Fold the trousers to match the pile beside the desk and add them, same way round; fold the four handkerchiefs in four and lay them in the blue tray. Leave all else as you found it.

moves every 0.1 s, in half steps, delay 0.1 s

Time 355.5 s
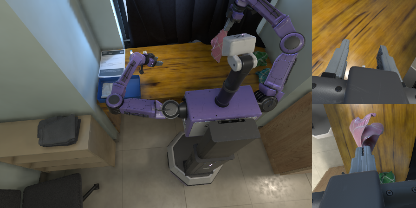C562 R601693479482598499494500600002e654657409 L501747469568560542557494418050e441709365

R450486492 L553496511512544483500
R450486492501498504500 L553498511512544483500
R450484492 L552498509512544483500
R450484492501498504500 L552498509512542483500
R452486492 L548498508509540484500
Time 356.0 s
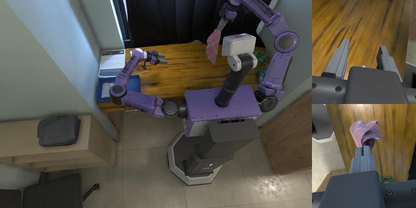C562 R590689477480598499493499600002e646656411 L514746471586547519523497403050e446708382

R466490493499498502500 L534498507508528488500
R482494496 L518498504
hold
hold
hold
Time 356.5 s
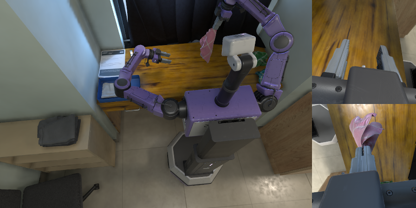C562 R584688476479598499492500600002e643656411 L519746472591541507508500400050e449708388

hold
hold
hold
hold
hold
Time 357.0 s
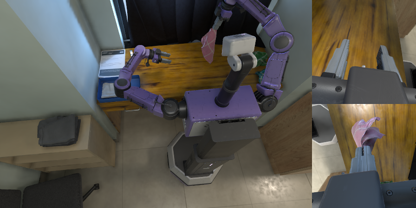C562 R584688476479598499492500600002e643656411 L519746472591541507508500400050e448708388

hold
hold
hold
hold
hold
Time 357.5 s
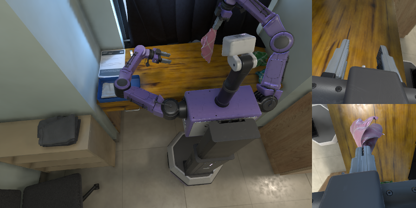C562 R584688476479598499492500600002e643656411 L519746472591541507508500400050e448708388

hold
hold
hold
hold
hold
